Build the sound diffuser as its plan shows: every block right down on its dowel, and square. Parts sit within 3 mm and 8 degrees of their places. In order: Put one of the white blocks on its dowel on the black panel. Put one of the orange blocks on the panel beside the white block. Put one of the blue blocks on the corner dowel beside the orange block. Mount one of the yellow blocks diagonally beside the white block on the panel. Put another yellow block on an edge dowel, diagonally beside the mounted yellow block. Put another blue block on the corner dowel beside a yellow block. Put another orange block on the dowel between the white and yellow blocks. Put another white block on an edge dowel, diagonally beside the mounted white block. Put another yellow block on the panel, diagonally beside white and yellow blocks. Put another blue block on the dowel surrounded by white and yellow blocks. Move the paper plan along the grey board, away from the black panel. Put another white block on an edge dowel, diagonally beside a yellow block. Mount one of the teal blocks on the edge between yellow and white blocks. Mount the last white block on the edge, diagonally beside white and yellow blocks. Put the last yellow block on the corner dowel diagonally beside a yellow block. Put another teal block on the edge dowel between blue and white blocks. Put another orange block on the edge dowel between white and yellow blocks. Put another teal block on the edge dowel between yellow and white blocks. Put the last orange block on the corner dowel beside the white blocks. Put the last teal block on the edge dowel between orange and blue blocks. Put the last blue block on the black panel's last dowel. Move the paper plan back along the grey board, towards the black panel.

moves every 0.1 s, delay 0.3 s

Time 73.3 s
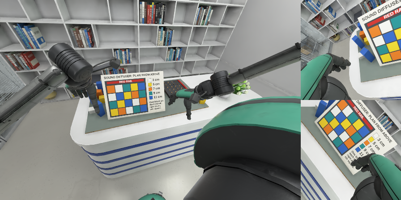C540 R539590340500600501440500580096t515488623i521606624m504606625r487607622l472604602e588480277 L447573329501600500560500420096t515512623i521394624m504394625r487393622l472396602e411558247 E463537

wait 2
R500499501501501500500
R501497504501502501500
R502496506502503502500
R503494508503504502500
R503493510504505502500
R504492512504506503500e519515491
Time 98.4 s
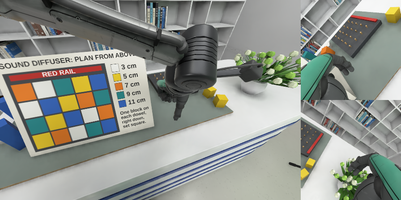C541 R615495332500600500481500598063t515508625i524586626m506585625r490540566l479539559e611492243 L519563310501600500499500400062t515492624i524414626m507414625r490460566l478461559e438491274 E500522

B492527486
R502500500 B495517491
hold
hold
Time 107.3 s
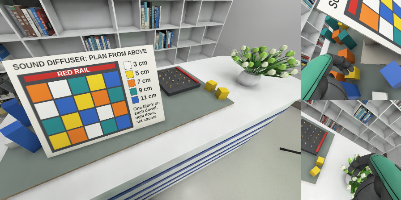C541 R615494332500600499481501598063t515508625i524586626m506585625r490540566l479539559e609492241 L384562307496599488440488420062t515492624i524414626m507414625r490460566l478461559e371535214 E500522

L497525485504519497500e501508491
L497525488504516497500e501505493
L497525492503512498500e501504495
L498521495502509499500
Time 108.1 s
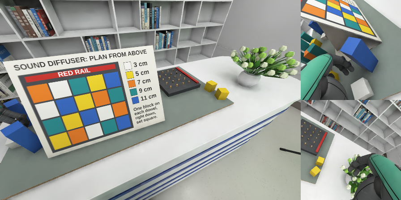C541 R615495332500600499481501598063t515508625i524586626m506585625r490540566l479539559e609492241 L382580297500600499411500454062t515492624i524414626m507414625r490460566l478461559e371542208 E500522

hold
L499506500501500500500t500497500i500502500m500503500
L498512500t500491500i500508500m500508500
L498514500t500488500i500512500m500512500
L499512500t500489500i500512500m500512500
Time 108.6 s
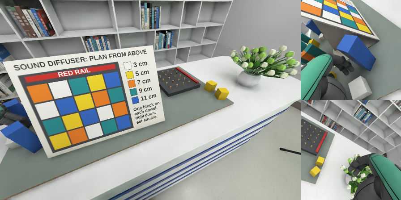C541 R615495332500600499481501598063t515508625i524586626m506585625r490540566l479539559e609492241 L382581297500600499411500454062t515492624i524414626m507414625r490460566l478461559e371542207 E500522

L500508500t500497500i500502500m499502500r500500499
Lt501484497i499508499m499508498r500500498l501499499
Lt503469490i498515496m499514495r500500497l501500497
L501497500t504459484i498522494m499521492r500500497l501500497
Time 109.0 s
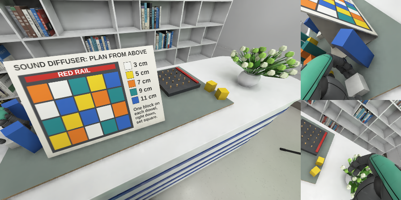C541 R615495332500600499481501598063t515508625i524586626m506585625r490540566l479539559e609492241 L381586297500600500411500454038t515480624i524427626m507427625r490460566l478461559e371542207 E500522

L501488500t504463485r500500497l501500497
L501476501500499500500t503465487m500520493r500500497
L501462503500497500500t502469489i498517495m500517494r500500497l500500498
L502451505500495500500t501475492i498515497m500514496r500500497l500500498
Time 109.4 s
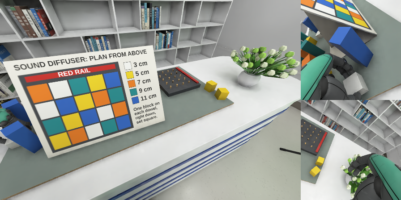C541 R615495332500600499481501598063t515508625i524586626m506585625r490540566l479539559e609492241 L381586297500600500411500454034t516476624i524427625m506428625r490460563l479461557e371542207 E500522

L503444507500494500500t501480495i499511498m500511497l500500498
L503442509500494500500t501485497i499508499m500508498r500499497l500499498
L503442511499493500500t501488497i500507498m500507498l500499498
L503443513499492500500t501491498i500505499m499505499
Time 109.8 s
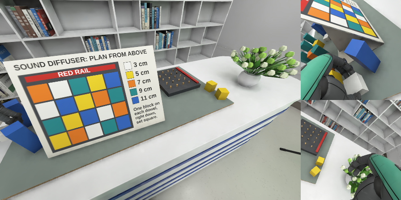C541 R615495332500600499481501598063t515508625i524586626m506585625r490540566l479539559e609492241 L382570299500600500414500449034t515477624i523428625m506428625r491460560l479461554e371539209 E500522

L503444514500492500500r499499499l500499499
L504444516500492500500t501486497i499507499m500507498
L507446519500490500500t502479495i499510498m500511497r499499499
L511447522500488500500t502477494i498511497m500512496r500498499l500499500
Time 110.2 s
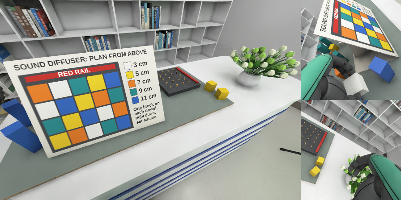C541 R615495332500600499481501598063t515508625i524586626m506585625r490540566l479539559e609492241 L383544304500600500420500440036t515479624i524428625m506428625r490459557l479459552e371532218 E500522

L518452526500486500500i499512497
L525457528500484501500
L533468530500481501500i499511498e511474523
L540477531500480500500e511478518
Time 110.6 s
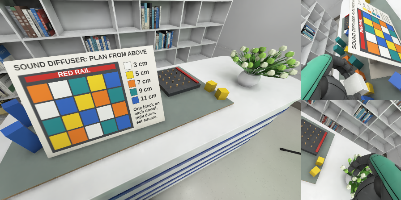C541 R615495332500600499481501598063t515508625i524586626m506585625r490540566l479539559e609492241 L388523313501600500431500428034t515478624i524429625m507429625r490457556l478458551e373522229 E500522

L545488531501481500500e511481518
L549495531501483500500t502479495i499510498m499510497e512484519
L551502529501484500500e513485520
L552505528500485500500t502480495e515485520
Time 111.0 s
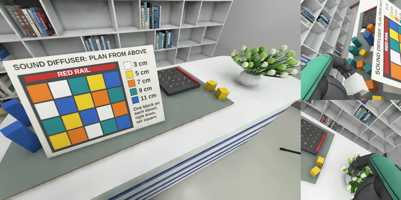C541 R615495332500600499481501598063t515508625i524586626m506585625r490540566l479539559e609492241 L403513325500600499452500412034t515478624i524429625m507429625r490457556l478458551e378513238 E500522

L551508527500485500500t502481495i499509498
L551510527500485500500t502481496m500509497
L551512528501484500500t502482496
L550512528501483500500
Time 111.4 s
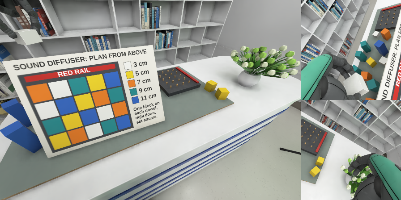C541 R615495332500600499481501598063t515508625i524586626m506585625r490540566l479539559e609492241 L424514337500600499472499404035t515478624i524428625m506429625r490457556l478458551e384506247 E500522

L548513528500482500500e534483528
L547514528500481500500e538484528
L544518528501480500500e541487528
L541521528501480500500e543492528
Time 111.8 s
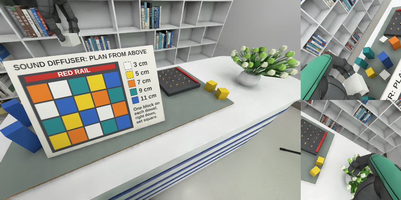C541 R615495332500600499481501598063t515508625i524586626m506585625r490540566l479539559e609492241 L444519348500600499495499400035t516478624i524428625m506429625r490457556l478458551e396500258 E500522

L538527527501480500500e545497528
L536531526500480500500
L531535523500481501500
L527533521501483501500
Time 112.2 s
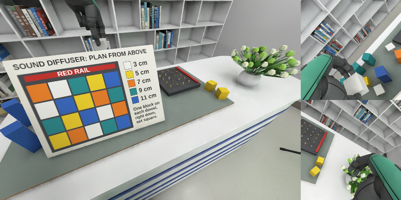C541 R615495332500600500481500598063t515508625i524586626m506585625r490540566l479539559e609492241 L461528359500600500522500402035t516478624i524428625m506429625r490457556l478458551e413497270 E500522

L520528516501487500500
L513521511501491500500
L506511505
hold
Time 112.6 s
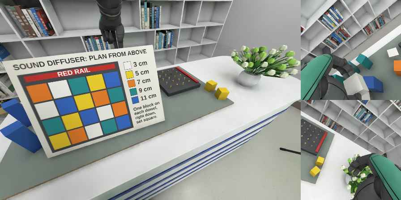C541 R615495332500600499481501598063t515508625i524586626m506585625r490540566l479539559e609492241 L472540367500600500543500410035t516478624i524428625m506429625r490457556l478458551e429501278 E500522

hold
hold
L500500500
B501497499
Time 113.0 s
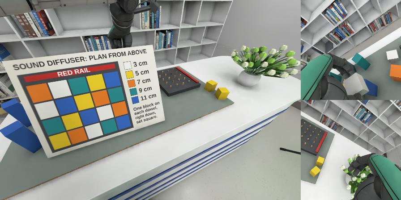C541 R615495332500600499481501598063t515508625i524586626m506585625r490540566l479539559e609492241 L474544369500600500548500412035t516478624i524428625m506429625r490457556l478458551e432502280 E500522

B505488496
B511473492
B516459488
B520449486
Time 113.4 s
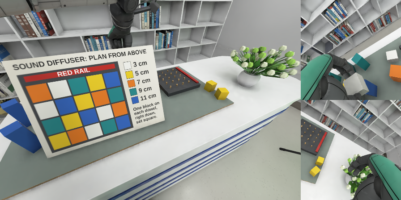C541 R615494332501600500481500598063t515508625i524586626m506585625r490540566l479539559e609492241 L475544369500600501548500412035t516478624i524428625m506429625r490457556l478458551e432503279 E500522

B522443484
L500499499500499500500 B522441484
B521445484
L499498499 B519452486
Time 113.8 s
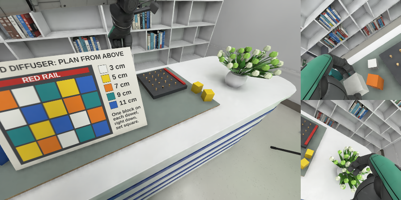C541 R616495332500600499481501598063t515508625i524586626m506585625r490540566l479539559e609492241 L475544369500600500547500412035t516478624i524429625m506429625r490457556l478458551e432502279 E500522

B515463489
B509477494
hold
Lt500481496
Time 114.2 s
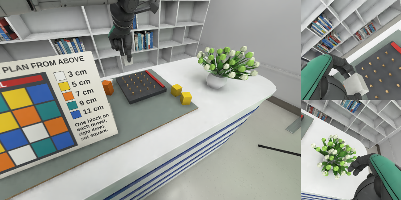C541 R616495332499600499481501598063t515508625i524586626m506585625r490540566l479539559e608492240 L474544369499600500548500412035t516478624i524428625m506429625r490457556l478458551e431502279 E500522

hold
hold
hold
Lt502482496i499508498m500508498
